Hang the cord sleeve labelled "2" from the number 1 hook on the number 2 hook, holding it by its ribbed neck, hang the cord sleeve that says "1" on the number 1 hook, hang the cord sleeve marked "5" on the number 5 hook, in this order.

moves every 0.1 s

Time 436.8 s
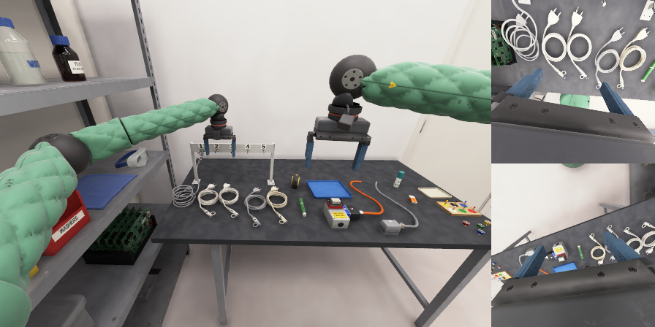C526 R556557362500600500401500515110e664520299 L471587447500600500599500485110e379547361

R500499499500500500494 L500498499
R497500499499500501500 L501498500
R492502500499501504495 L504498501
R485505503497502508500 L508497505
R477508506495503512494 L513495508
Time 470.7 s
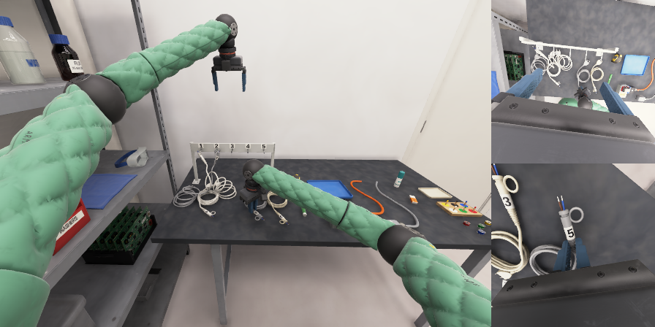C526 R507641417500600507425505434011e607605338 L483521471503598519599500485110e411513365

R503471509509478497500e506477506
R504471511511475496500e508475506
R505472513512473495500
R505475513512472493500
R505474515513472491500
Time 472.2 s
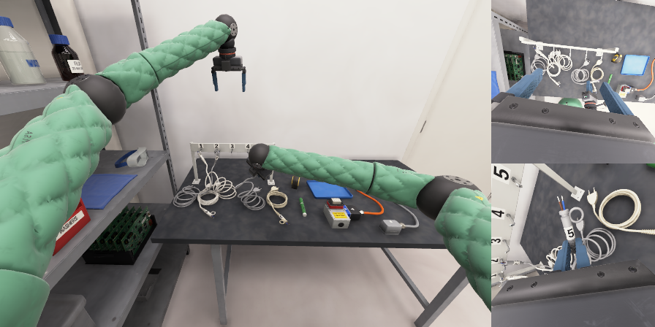C526 R515608443503572569570548447011e622567340 L483521471503598519599500485110e411514365

R507492519512480479500
R507492520512481477500
R507493519512482476500
R507492519512484477500
R507494519511486478500
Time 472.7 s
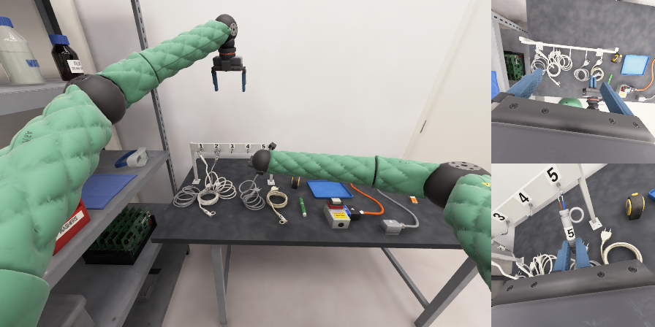C526 R518605454503554584597519484011e623557340 L483521471503598519599500485110e411514365

R507496520511487478500e490487505
R507498519509489481500e490491505
R506498517507492484500
R506500514506495488500
R504501511504497492500
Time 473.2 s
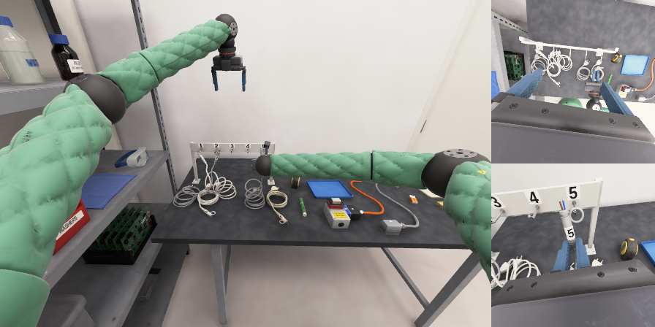C526 R521605464503540591599488502011e620551342 L483521471503598519599500485110e411513365

R503501507502498495500
R502499504501499497500
R502499501
hold
hold
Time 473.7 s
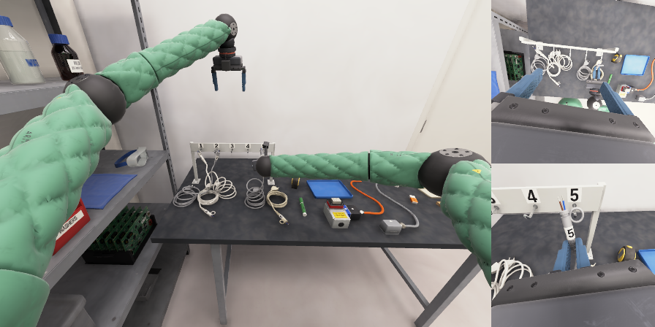C526 R522606467503538593598481504011e618551342 L483521471503598519599500485110e411513365

hold
hold
hold
R501499499
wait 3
R501498500501499500500
R500499501
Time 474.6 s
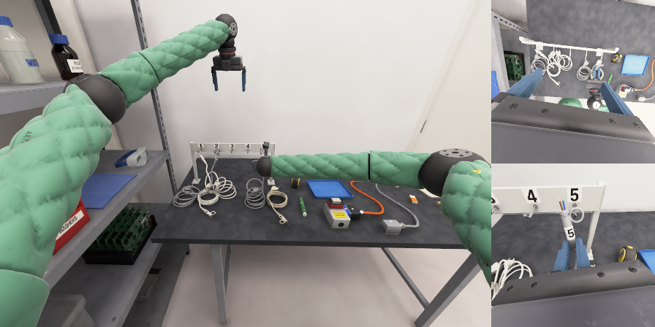C526 R522606467503537593598481505011e619551342 L483521471503598519599500485110e411513365

R500500503
R500501505501500500500
R501502506
R500503506501500500500
R500503506
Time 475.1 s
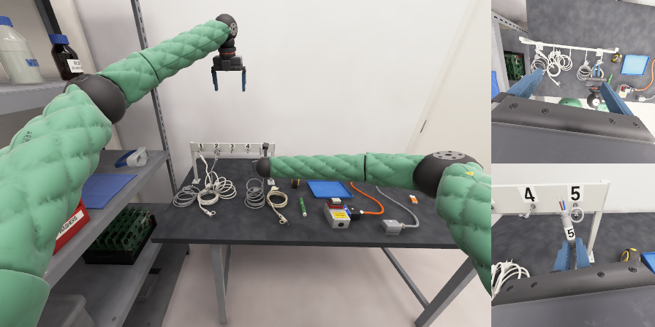C526 R522608470503536593598481505011e617553343 L483521471503598519599500485110e411513365

R501504506501500500500
R501503506502500500500
R501503507
R501502508502500500500
R501502508
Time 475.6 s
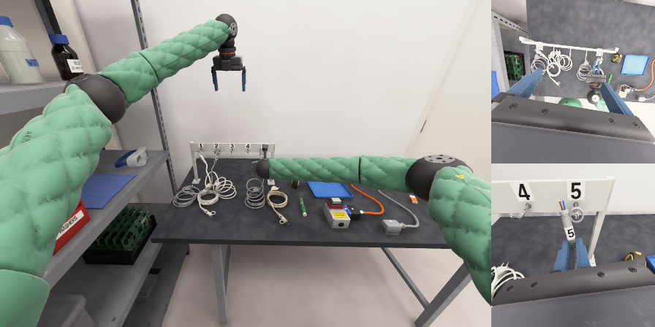C526 R522611475503534594598480504011e614556344 L483521471503598519599500485110e411513365

R501501508
R501500506501500500500
R501500503
R501500501
hold
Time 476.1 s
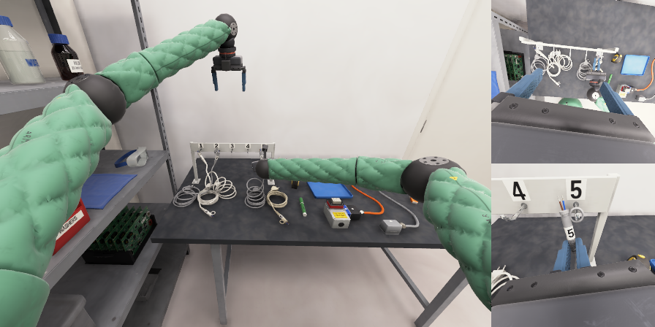C526 R522612478503533594598480504011e612557345 L483521471503598519599500485110e411513365

hold
hold
R501498499500500501524
hold
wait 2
R500498496
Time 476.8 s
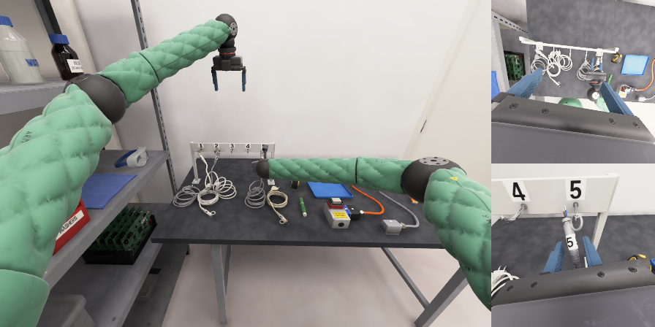C526 R522612478503533594598481504035e612557345 L483521471503598519599500485110e411513365

R500496493
R501494487
R501491479
R500487472
R500482466e511493495
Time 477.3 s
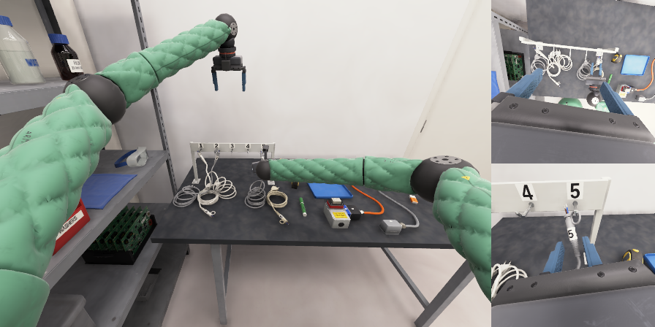C526 R522609471503533594598481504035e618555343 L483521471503598519599500485110e411513364

R500478462e512489494
R500474459e513487493
R499475462
R499474466
R500480473
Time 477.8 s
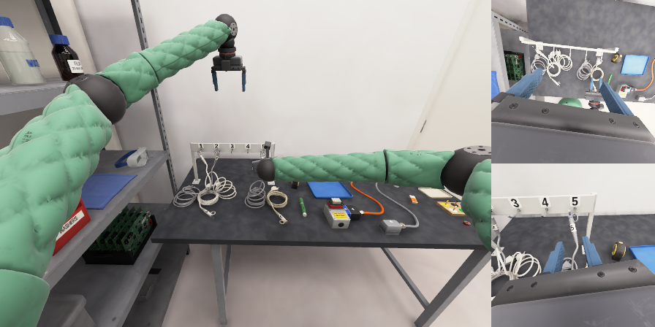C526 R521596450503533594598481504035e627547338 L483521471503598519599500485110e411514365

R500486482
R500491489
hold
hold
hold
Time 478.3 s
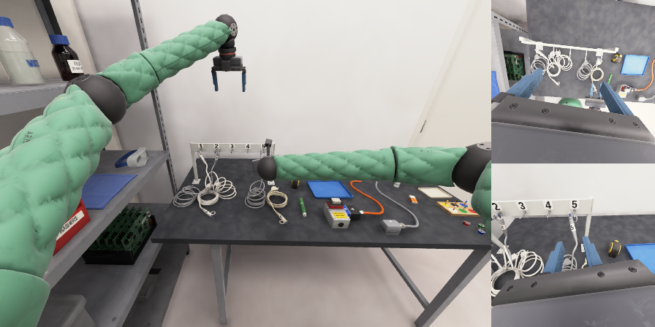C526 R521593445503533594598481504035e629545336 L483521471503598519599500485110e411514365

hold
hold
hold
hold
hold
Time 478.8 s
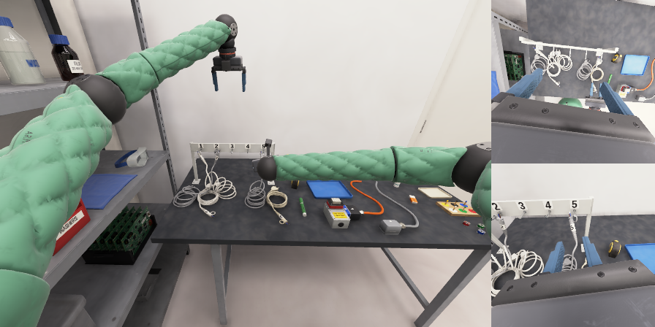C526 R521593445503533594598481504035e629544336 L483521471503598519599500485110e411514365

done
